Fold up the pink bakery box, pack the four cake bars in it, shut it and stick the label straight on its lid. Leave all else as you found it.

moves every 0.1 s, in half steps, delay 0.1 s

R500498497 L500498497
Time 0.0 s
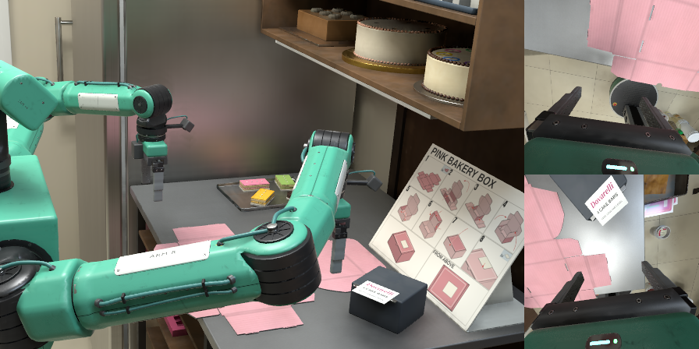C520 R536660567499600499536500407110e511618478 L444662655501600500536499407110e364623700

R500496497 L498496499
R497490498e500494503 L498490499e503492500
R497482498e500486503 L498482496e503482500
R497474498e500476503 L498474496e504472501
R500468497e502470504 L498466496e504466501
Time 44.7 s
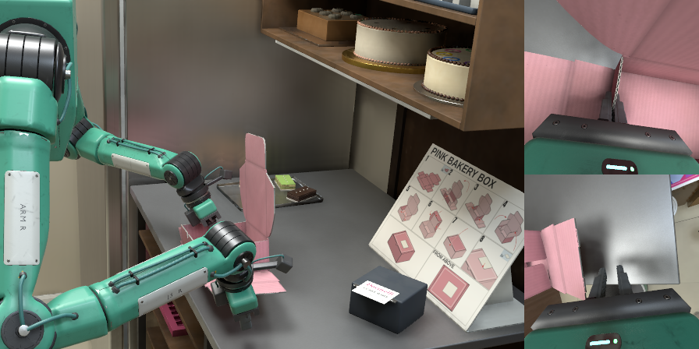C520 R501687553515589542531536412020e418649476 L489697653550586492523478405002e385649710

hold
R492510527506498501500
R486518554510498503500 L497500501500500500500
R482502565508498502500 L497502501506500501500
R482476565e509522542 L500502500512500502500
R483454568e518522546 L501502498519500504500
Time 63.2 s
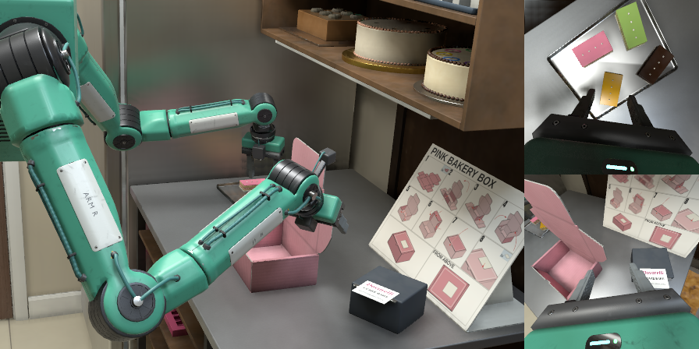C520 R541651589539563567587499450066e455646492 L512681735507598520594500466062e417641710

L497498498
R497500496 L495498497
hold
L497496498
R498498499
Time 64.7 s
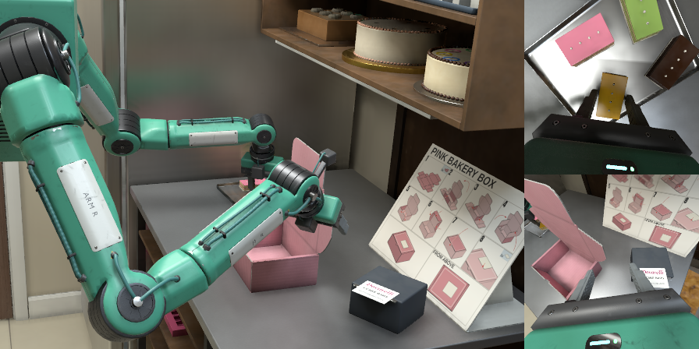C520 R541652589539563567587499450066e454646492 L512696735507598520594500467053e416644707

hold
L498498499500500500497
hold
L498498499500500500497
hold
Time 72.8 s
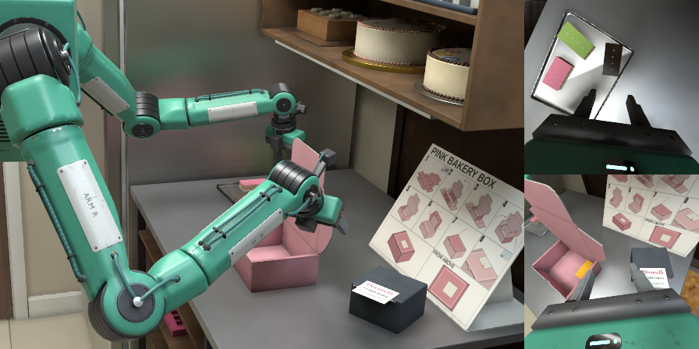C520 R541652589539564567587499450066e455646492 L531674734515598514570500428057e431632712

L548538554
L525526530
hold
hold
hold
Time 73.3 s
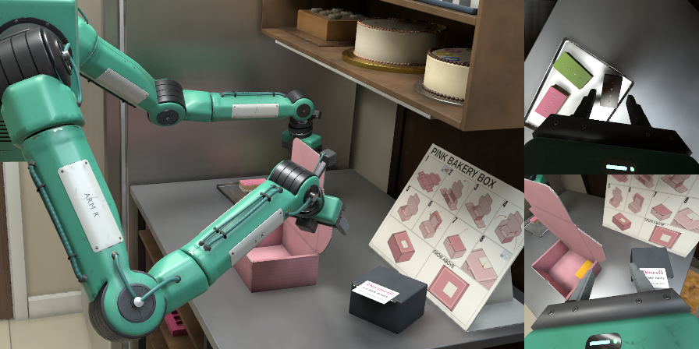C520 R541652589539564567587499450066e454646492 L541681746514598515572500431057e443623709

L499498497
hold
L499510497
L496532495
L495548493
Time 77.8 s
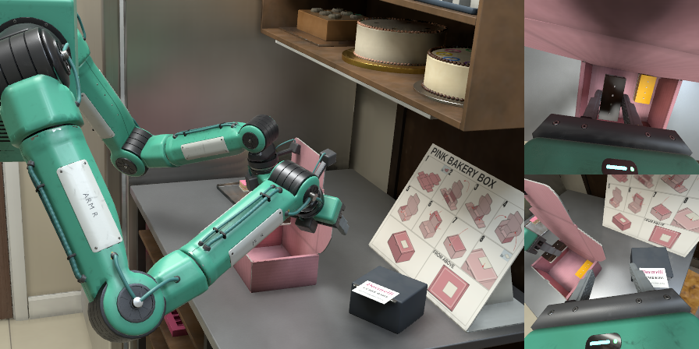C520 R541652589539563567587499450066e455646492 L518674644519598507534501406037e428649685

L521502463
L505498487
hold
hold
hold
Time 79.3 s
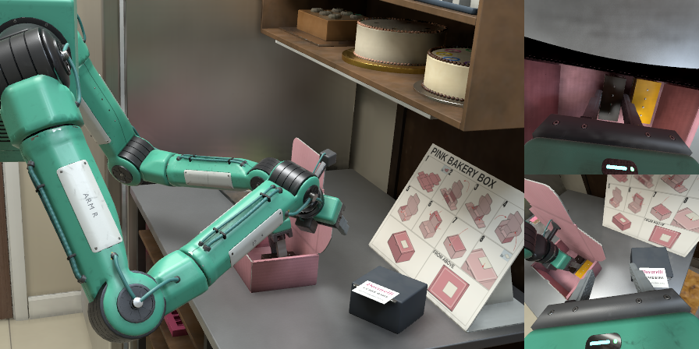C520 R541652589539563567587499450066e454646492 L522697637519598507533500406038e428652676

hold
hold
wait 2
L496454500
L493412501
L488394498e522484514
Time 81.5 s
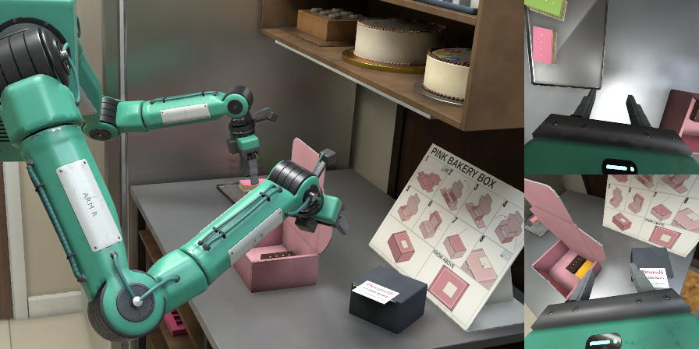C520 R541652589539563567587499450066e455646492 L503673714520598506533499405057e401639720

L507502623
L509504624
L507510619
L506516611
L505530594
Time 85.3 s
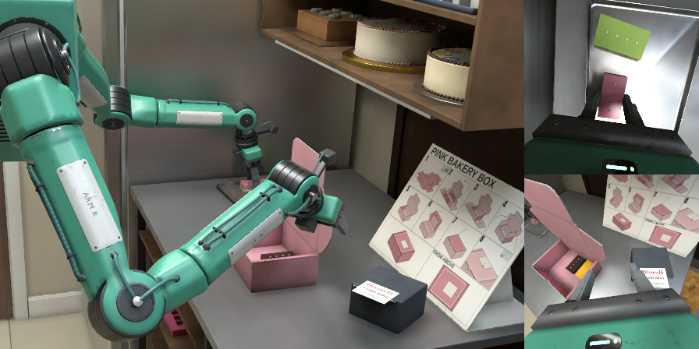C520 R541652589539564567587499450066e455646492 L506696759520598507533500405041e407632724

hold
L498498499500500500500
L498470495
L498422487
L495394463e484478525
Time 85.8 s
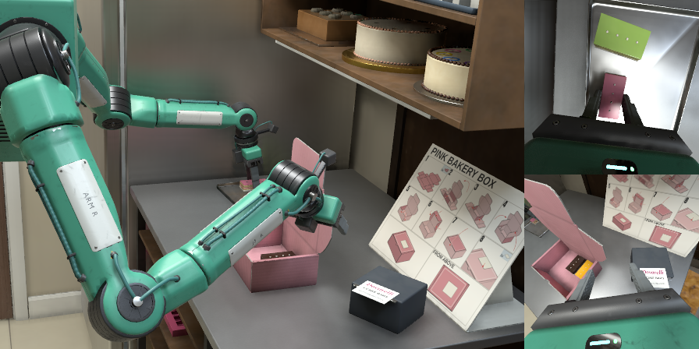C520 R541652589539564567587499450066e455646492 L506694759520598507533500406039e407632725

L492402432
L491430401
L490462382
L492486372
L492494372
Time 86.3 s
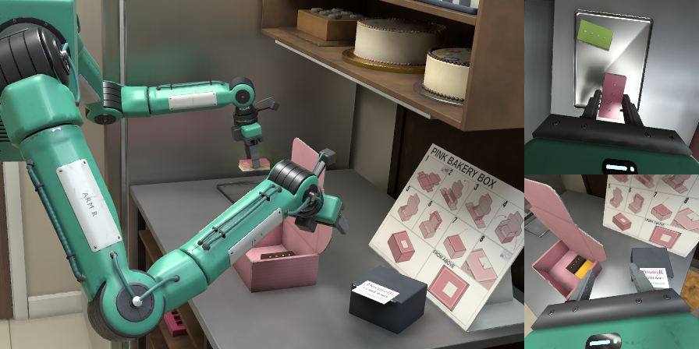C520 R541652589539564567587499450066e455646492 L504674737520598508533501406039e401632726

L490494371
L488494370
L492494372
L496494372
L500494374
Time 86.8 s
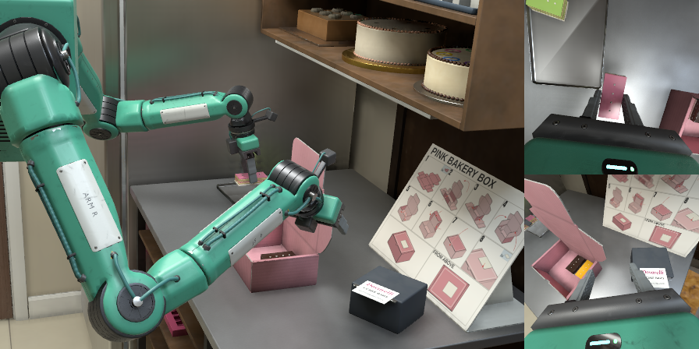C520 R541652589539563567587499450066e455646492 L503673707520598508533501406039e402639719

L502494373
L506494375498500499500
L511494373
L522500379
L540506392
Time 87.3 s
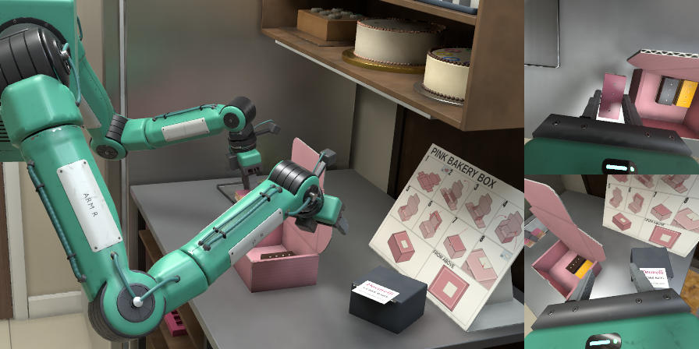C520 R541652589539563567587499450066e455646492 L504672673520598507533500406039e412647704

L553512410
L552512431
L539510455
L518502480
L502498497
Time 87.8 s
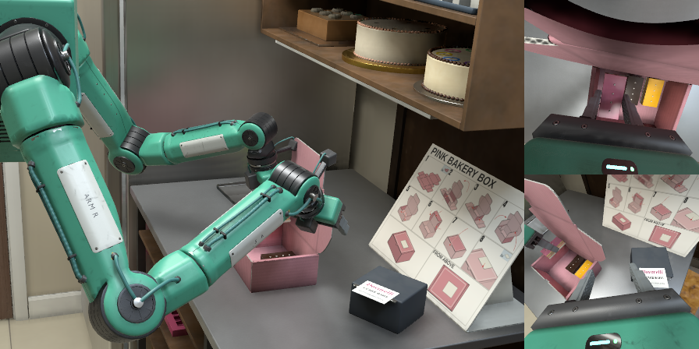C520 R541652589539563567587499450066e455646492 L517675651519598507533501406039e426649688

hold
hold
hold
hold
L498500503
hold
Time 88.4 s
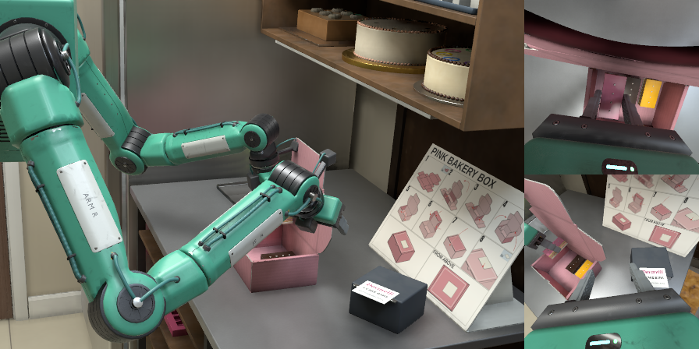C520 R541652589539563567587499450066e454646492 L517675651520598507533500406039e427649687

L496498503
hold
hold
L497532501
L497564501
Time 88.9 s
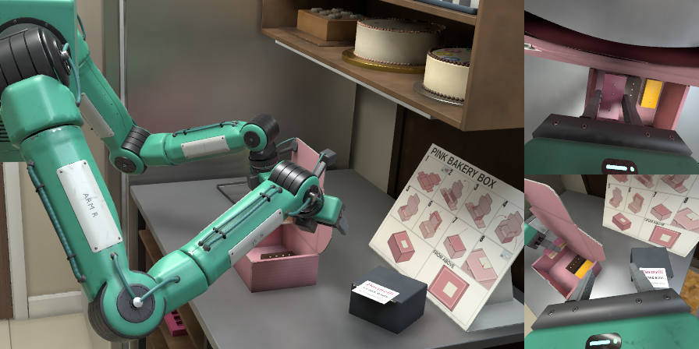C520 R541652589539563567587499450066e455646492 L517675651520598507533500406039e427649688

L497578501e483510497
L498572499e488508498
L497562501
L498548499
L497526501
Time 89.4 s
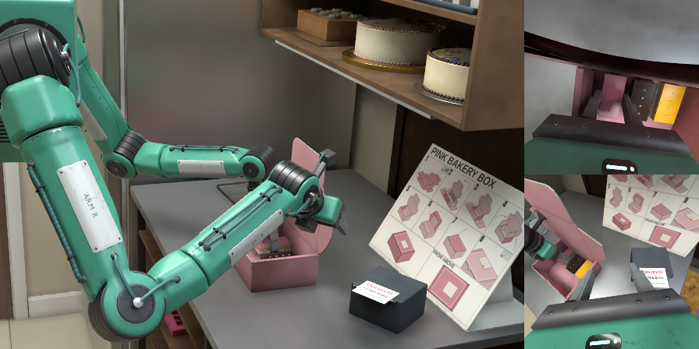C520 R541652589539563567587499450066e455647492 L517695651519598507533500406039e422652687

L497506501501500498509
hold
L499498502500500500500
hold
hold
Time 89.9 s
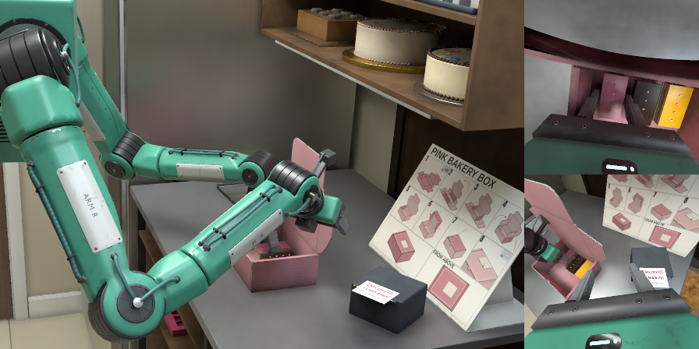C520 R541652589539563567587499450066e455647492 L517697651520598507533500406048e421653686

hold
L497456498
L492412498
L486392497
L474402501
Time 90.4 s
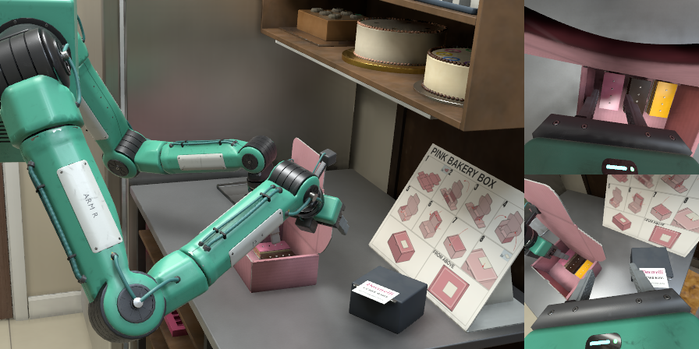C520 R541652589539563567587499450066e455647492 L516685651520598507533500406048e423652687

L459430537
L446460580
L447482610499502502500
L460492620499504502500e443476581
L476498622500504500500
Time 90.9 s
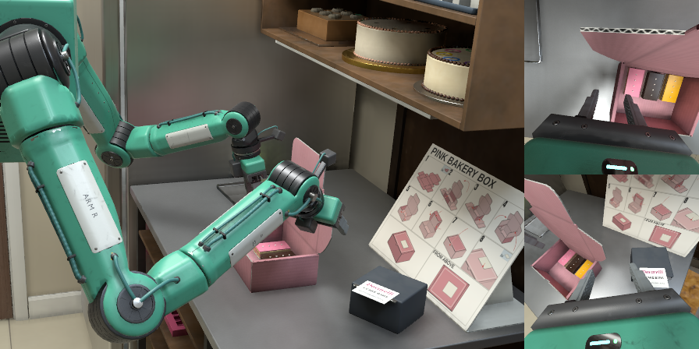C520 R541652589539563567587499450066e455647492 L505672668520598507532500405048e416649699

L487502621500506500539
L498502623502506501500
L505502622502506501500
L518502620
L527502620500504500500
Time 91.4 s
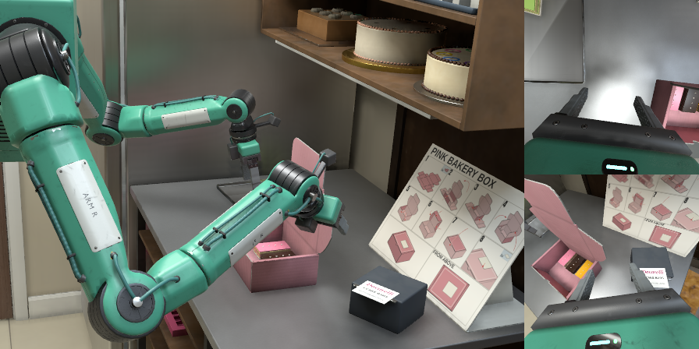C520 R541652589539563567587499450066e455646492 L504673701520598506527500404087e405641716

L538502617500504500500
L543500616501504498500
L544500614503504499500
L544500614503504499500
L544502614501504498500
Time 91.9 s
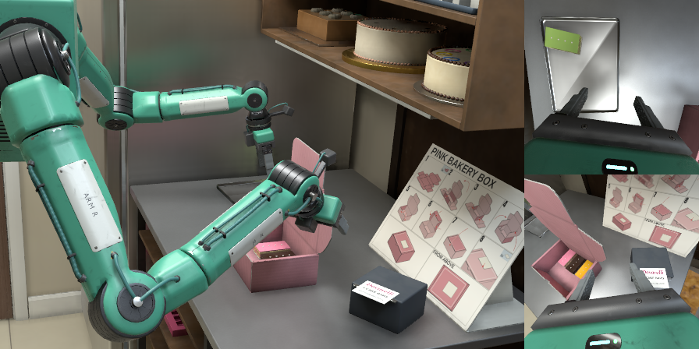C520 R541652589539563567587499450066e455646492 L515673732520598505523500403087e410632723

L542502613500504500500
L541506610502504501500
L543514604
L535530586503502499500
L526538565
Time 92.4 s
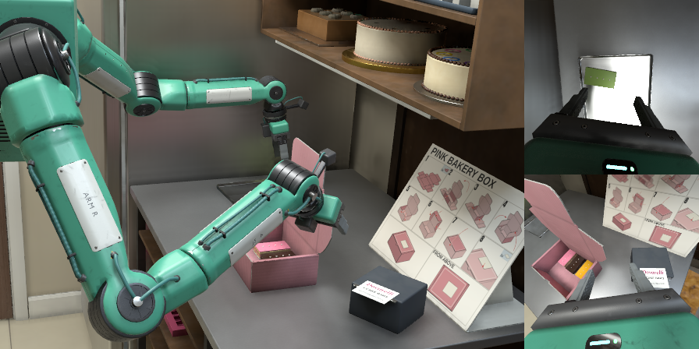C520 R541652589539564566587499450066e455646492 L527677761520598503520499402087e426622724

L514526533
hold
L497498496
hold
hold
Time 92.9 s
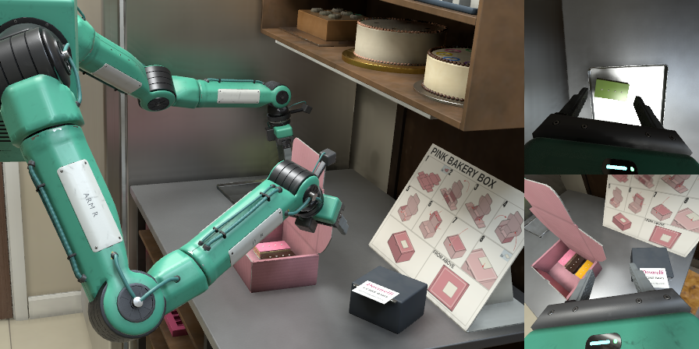C520 R541652589539563567587499450066e454646492 L529681768520598504520500402087e436617722

hold
L498498495
L498496492
hold
hold
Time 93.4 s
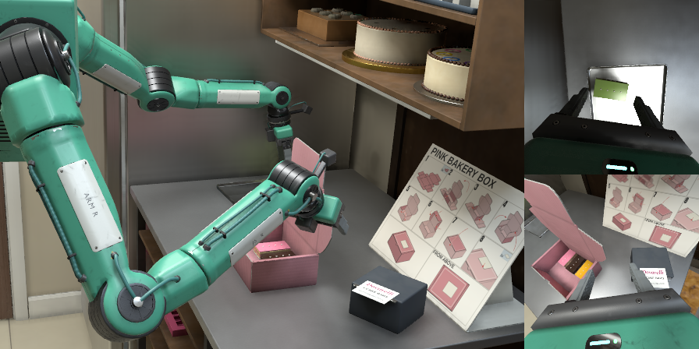C520 R541652589539564567587499450066e454646492 L529682767520598504520500402087e435617722

hold
L498518499500498500500
L499538497
L497548496
L497544496
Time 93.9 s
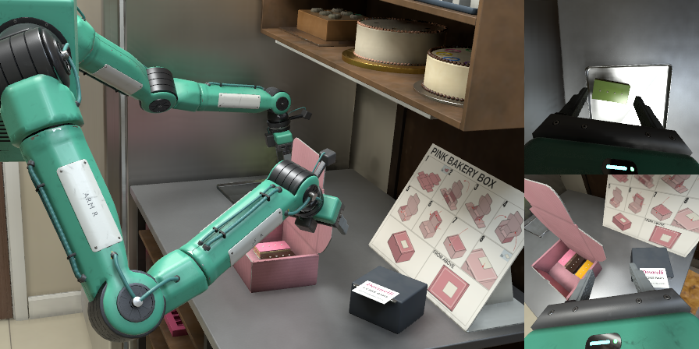C520 R541652589539564567587499450066e454646492 L529687767520598504521500402087e437618720

L497538498
L497528496
L497514498
hold
hold
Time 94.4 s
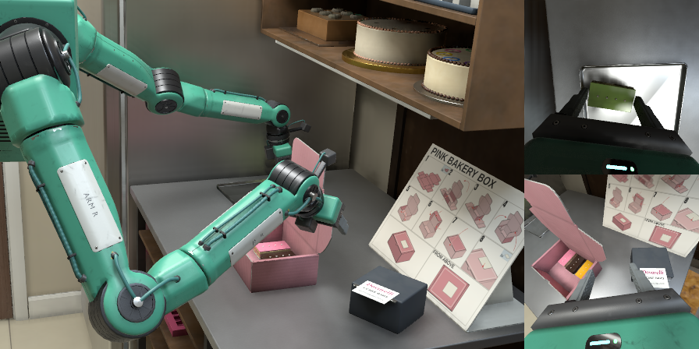C520 R541652589539563567587499450066e454646492 L529696767520598504521500402087e441617717

L497496496500498500497
L497496496500498500496
hold
L497496498501500498497
hold
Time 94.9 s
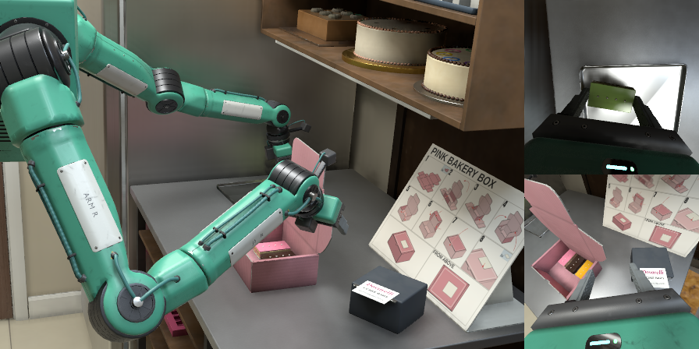C520 R541652589539564567587499450066e454646492 L529696767520598505522500402082e442617716

L495496497500500500500
L497496496500500500497
L497496496
hold
L497496498500500500497
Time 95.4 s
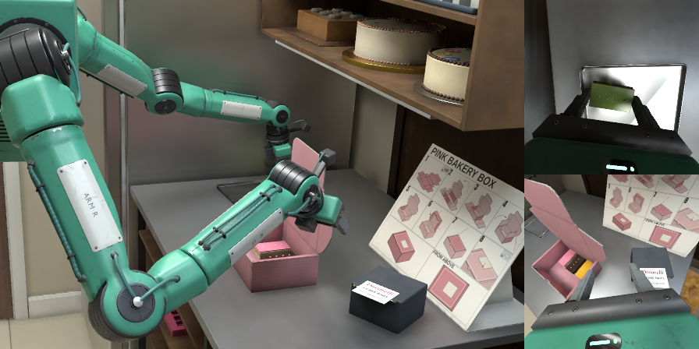C520 R541652589539564567587499450066e454646492 L529696767521598505522500402078e441617717

hold
hold
L496498495500500500497
hold
hold
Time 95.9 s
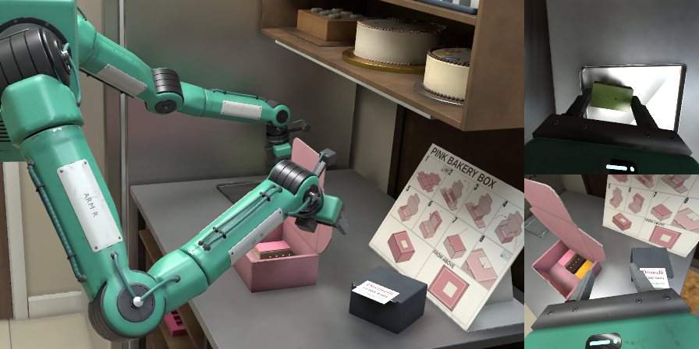C520 R541652589539563567587499450066e454646492 L529696767521598504522500402074e441617717

L497496498
L497496498500500500497
L497496498500500500496
hold
hold
L497496498
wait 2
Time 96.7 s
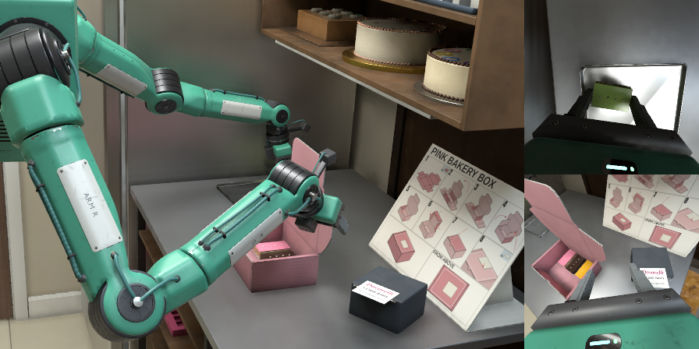C520 R541652589539563567587499450066e454646492 L529696767520598504522500402070e441617717

L492448489
L489402478
L476390452
L466412421e426524530
L458446399500498500500
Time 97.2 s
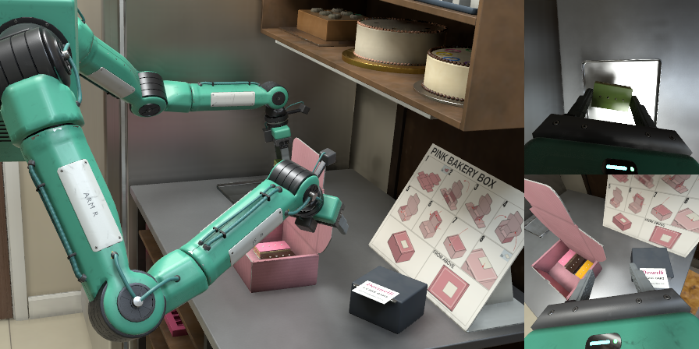C520 R541652589539563567587499450066e454646492 L526678761521598505522500402070e430621722

L455474383
L454490378497496501500
L452494377497496501500
L451494379498496499500
L450494380498496499500
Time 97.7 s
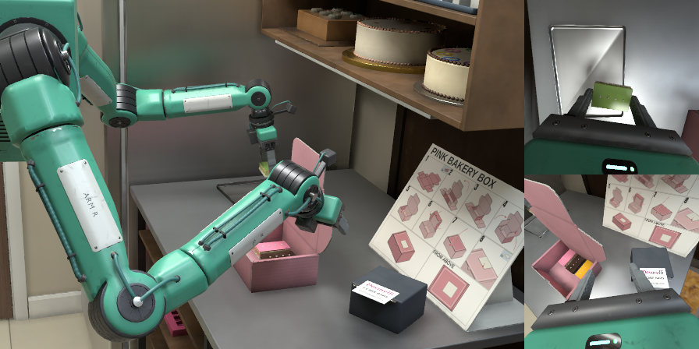C520 R541652589539563567587499450066e455646492 L515673731520598506524501403070e412631724

L452494377
L456494377499496502500
L463496374499496502500
L473494377500496500500
L486494373498496499500
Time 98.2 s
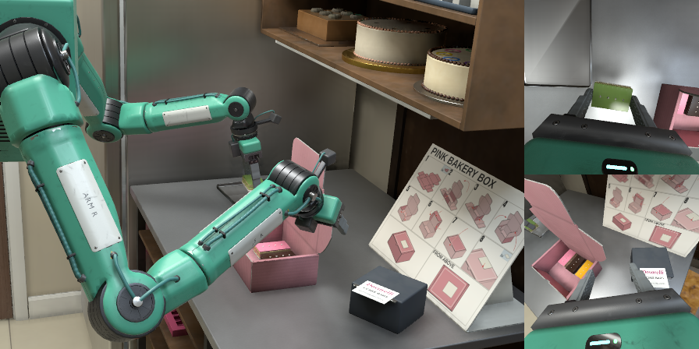C520 R541652589539563567587499450066e455646492 L504672699520598506528501404070e404639718

L498494373498494499500
L504496374500494500500
L506498375500494500500
L504500374
L503502376
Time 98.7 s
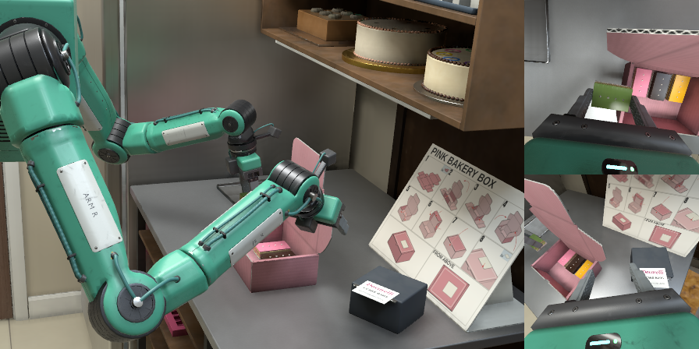C520 R541652589539564567587499450066e455646492 L504672666520598507533500406070e413648702

L502506377
L500510381e537514429
L500510397
L500506418498500499500
L498502451
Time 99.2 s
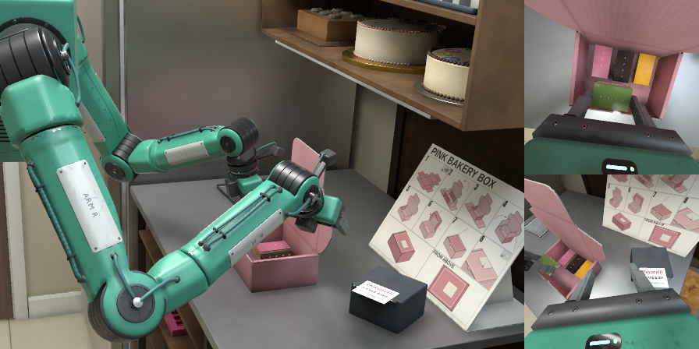C520 R541652589539563567587499450066e455646492 L505674633520598507533500406070e423653681

L497500485
hold
hold
hold
hold
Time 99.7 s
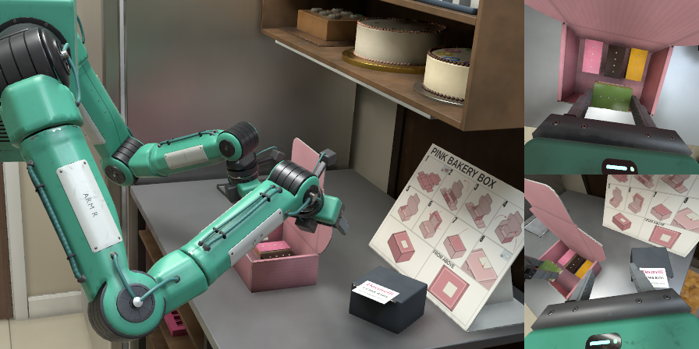C520 R541652589539563567587499450066e455646492 L505675631520598507533500406070e424654679

hold
L498500503
hold
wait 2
L499530502
L499562502
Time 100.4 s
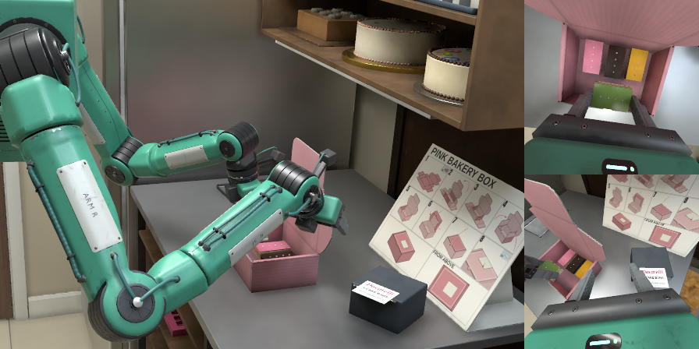C520 R541652589539563567587499450066e455646492 L505675632520598507533500406070e423654679

L497576501
L497572501
L497560501
L496546500500500500500
L498526499
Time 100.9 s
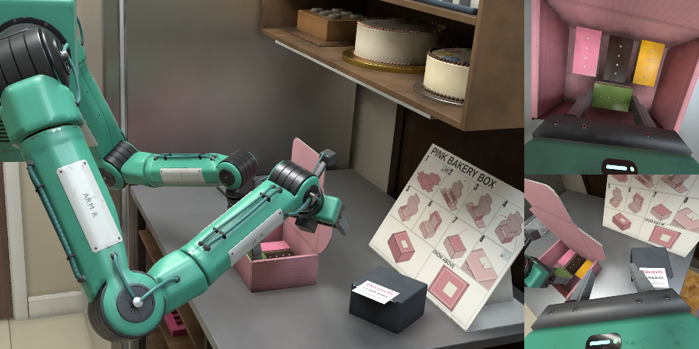C520 R541652589539563567587499450066e455646492 L506693632520598507533500406070e418656679

L500506500500500500517
hold
hold
L497498501
hold
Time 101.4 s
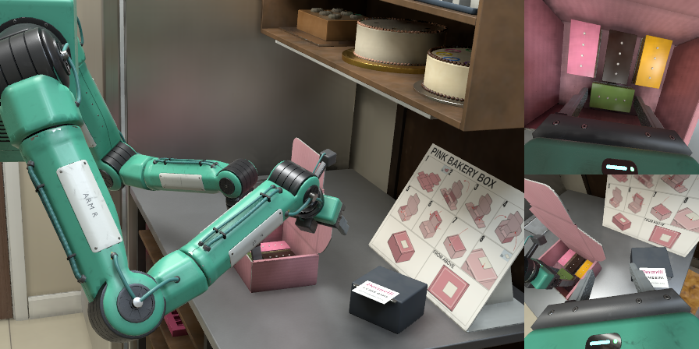C520 R541652589539563567587499450066e455646492 L506696632519598507533500406087e417657678

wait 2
L497456501
L494416499e523488508
L486396497e527488508
L479400500501500498479e521490507
L490408531504500489500e510488526
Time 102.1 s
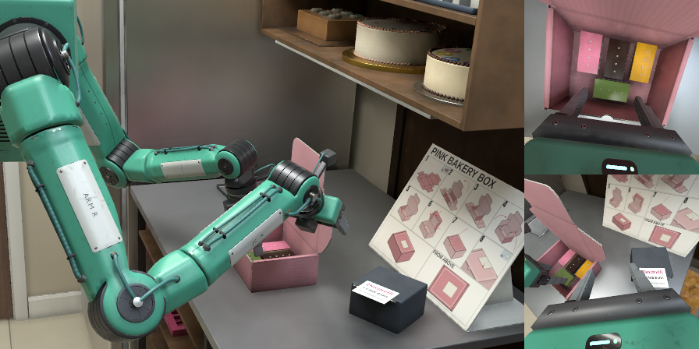C520 R541652589539563567587499450066e455646492 L504682631520598507533500406087e420655680

L501418564507500479500e496482553
L505424585509500475500
L508428589508502473500
L513446583505516471500
R498498503 L518468574502534471500
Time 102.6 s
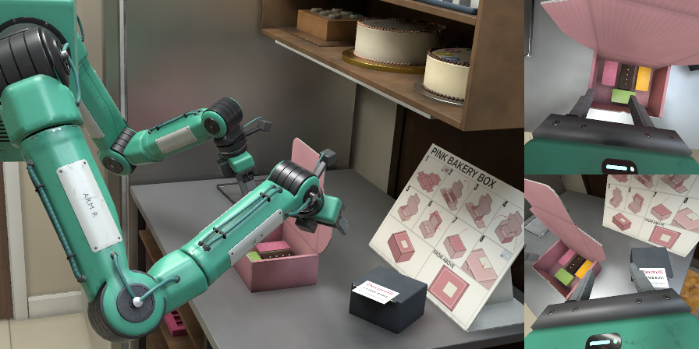C520 R541652589539563567587499450066e455646492 L505659649540591512531499405066e416649697

R497500517499500502500 L522482572499544472500
R498504533 L523490570498546471500
R500506541498502503500 L524492571498546471500
R500504541500502504500 L524492571499548469500
R501502539500502504500 L525492569497550469500
